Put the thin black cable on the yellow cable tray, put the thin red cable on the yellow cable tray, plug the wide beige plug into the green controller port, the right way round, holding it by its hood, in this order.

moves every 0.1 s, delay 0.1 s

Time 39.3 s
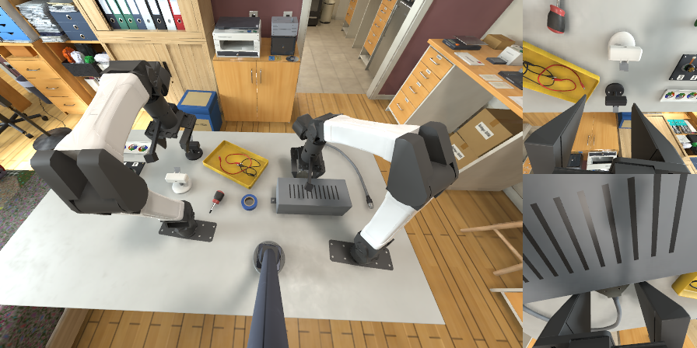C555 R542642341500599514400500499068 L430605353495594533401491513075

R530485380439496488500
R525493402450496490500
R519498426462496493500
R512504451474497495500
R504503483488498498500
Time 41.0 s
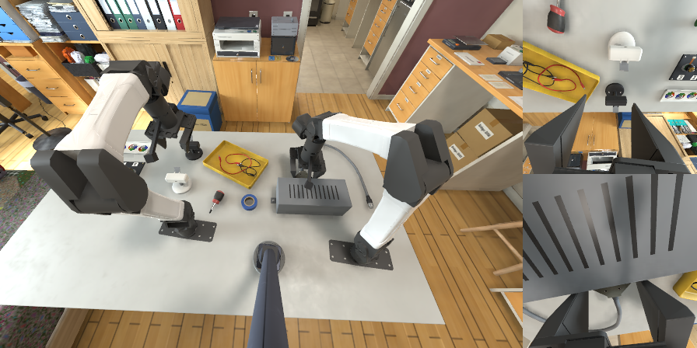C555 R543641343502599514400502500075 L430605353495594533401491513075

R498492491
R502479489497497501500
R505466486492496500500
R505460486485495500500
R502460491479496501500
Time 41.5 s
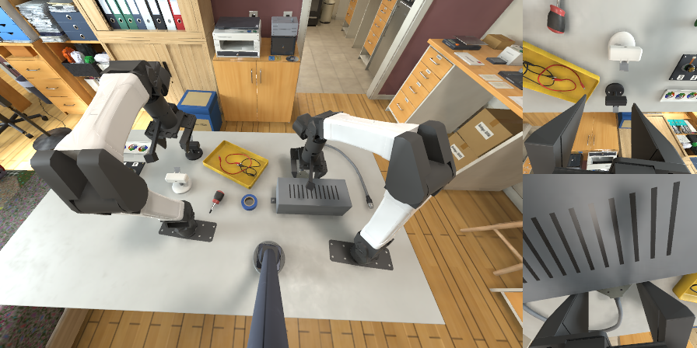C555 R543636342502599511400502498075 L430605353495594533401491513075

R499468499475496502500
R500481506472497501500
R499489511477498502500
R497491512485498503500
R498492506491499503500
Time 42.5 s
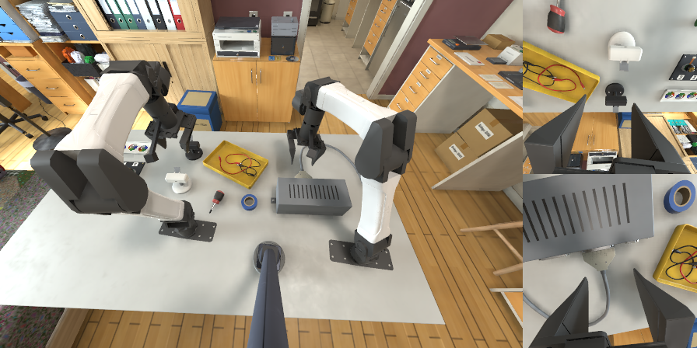C555 R540626350496599490400496496075 L430605353495594533401491513075

hold
hold
hold
hold
hold
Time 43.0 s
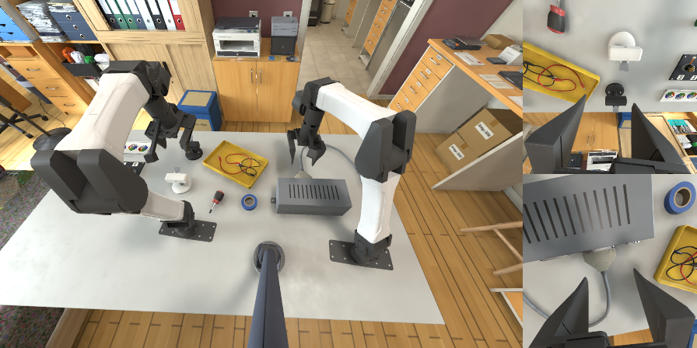C555 R540626350496599490400496496075 L430605353495594533401491513075

hold
hold
hold
hold
hold
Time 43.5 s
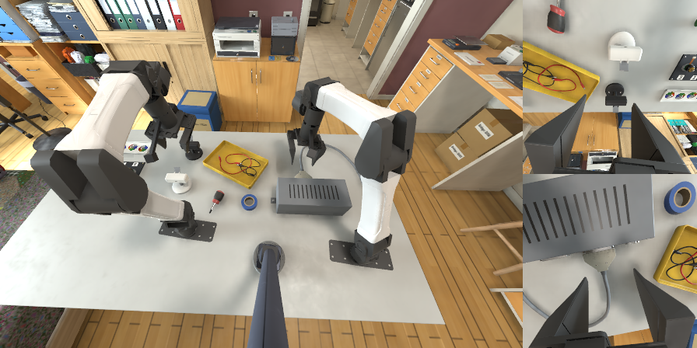C555 R540626350496599490400496496075 L430605353495594533401491513075

done
